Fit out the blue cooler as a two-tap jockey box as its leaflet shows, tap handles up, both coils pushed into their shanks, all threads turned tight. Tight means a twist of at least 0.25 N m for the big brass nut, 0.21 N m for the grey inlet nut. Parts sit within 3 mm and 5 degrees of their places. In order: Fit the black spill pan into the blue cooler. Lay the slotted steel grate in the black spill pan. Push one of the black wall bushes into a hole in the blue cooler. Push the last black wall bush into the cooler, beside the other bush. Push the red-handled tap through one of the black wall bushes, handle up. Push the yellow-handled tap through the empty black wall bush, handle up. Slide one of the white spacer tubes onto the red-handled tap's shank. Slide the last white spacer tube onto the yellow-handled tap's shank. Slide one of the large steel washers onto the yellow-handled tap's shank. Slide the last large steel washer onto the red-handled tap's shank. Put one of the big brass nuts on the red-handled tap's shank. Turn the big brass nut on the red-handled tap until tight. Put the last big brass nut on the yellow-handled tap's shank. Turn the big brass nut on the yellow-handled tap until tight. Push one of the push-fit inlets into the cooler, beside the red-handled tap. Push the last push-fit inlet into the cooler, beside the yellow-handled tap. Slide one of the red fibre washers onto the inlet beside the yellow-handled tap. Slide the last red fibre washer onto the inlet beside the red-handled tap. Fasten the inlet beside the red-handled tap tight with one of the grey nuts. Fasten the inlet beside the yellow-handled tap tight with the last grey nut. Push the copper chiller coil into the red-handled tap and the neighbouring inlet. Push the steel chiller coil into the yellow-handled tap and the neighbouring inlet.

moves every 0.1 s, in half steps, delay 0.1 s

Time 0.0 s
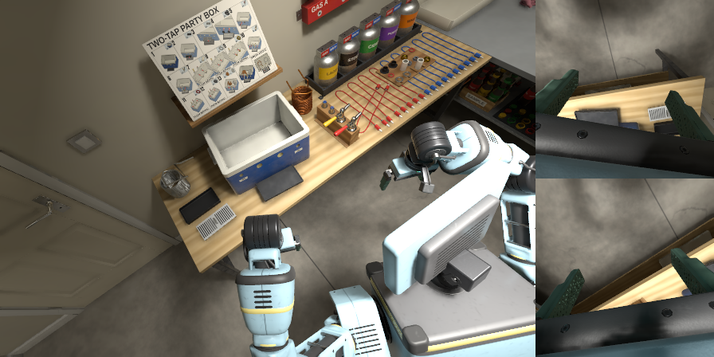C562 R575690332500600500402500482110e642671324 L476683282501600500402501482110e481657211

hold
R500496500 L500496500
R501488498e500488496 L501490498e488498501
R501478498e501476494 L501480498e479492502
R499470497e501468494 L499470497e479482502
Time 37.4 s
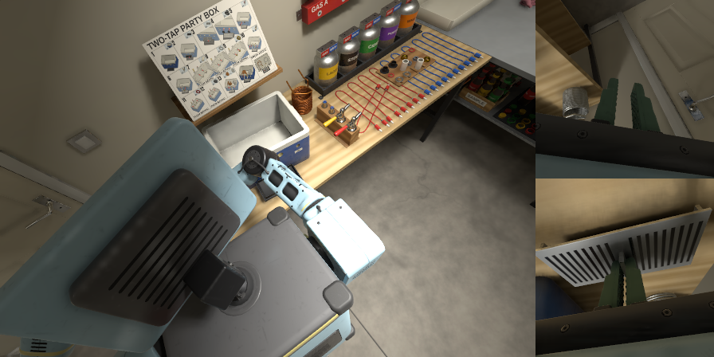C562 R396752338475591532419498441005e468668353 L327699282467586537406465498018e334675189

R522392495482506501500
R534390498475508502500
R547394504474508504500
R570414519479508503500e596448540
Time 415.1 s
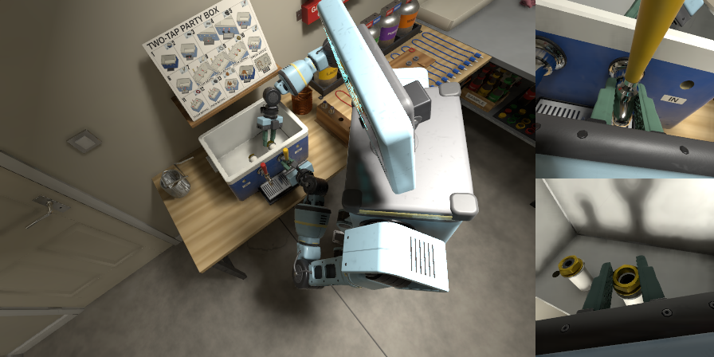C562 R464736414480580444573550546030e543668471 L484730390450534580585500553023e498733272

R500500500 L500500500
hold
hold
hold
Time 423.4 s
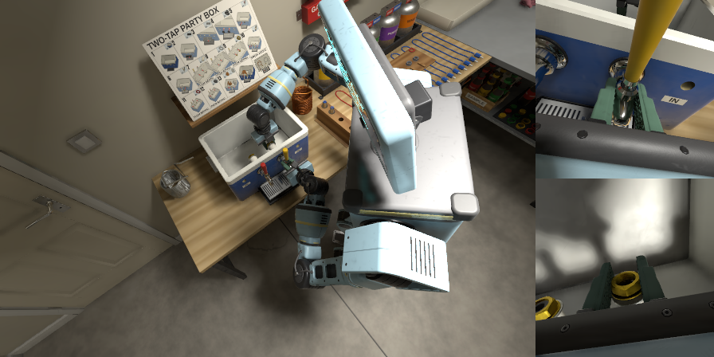C562 R467739416519598511583478552030e514656452 L484730390449534579584499554023e498733273

R509494504533500447500e427512414
R506494501519500469500
R503496499507502490512
R501498498501502498500
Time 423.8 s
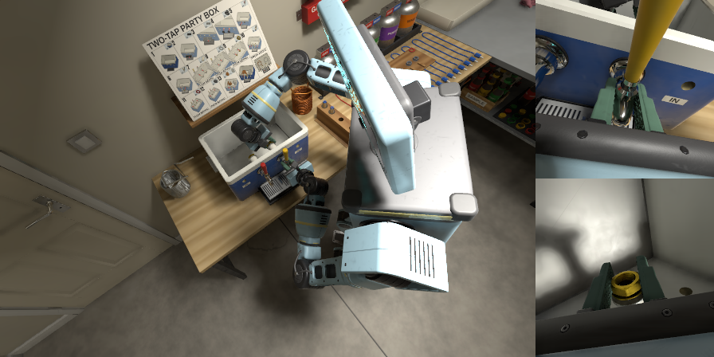C562 R468738416542587526574451546041e504658440 L484730390450534579584500554023e498733272

hold
hold
R500500500498500504500
R496502498486500520500
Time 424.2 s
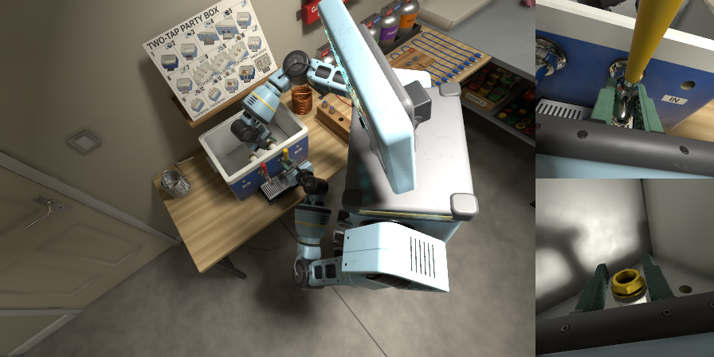C562 R468738416541588525574452546042e504658440 L484730390450534579584500554023e498733273

R492504498475500541500
R488506497465500557500
R488504492460500563500
R486500492456500568500e610512587
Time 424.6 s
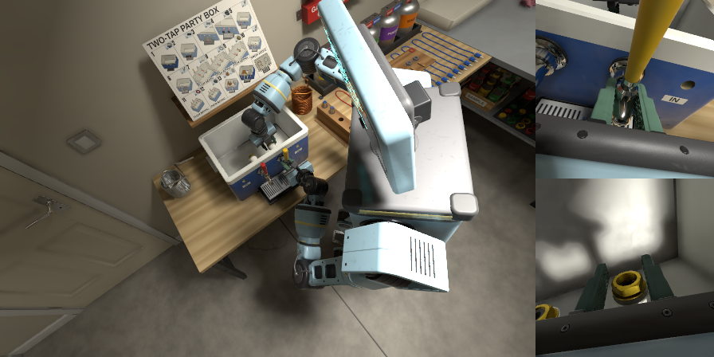C562 R466739415505600503585494552042e520657457 L484730390450534579584500554023e498733272

R486498492457500566500
R486496492461500561500
R490496493468500551460
R495496496480500530460
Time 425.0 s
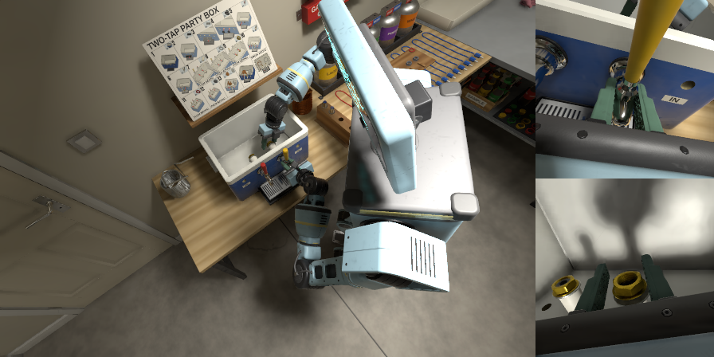C562 R463738413462589476576545547037e541663470 L484730390450534579584500554023e498733272

R498500499492500512463
hold
R500500500502500496500
R504502502514500478500
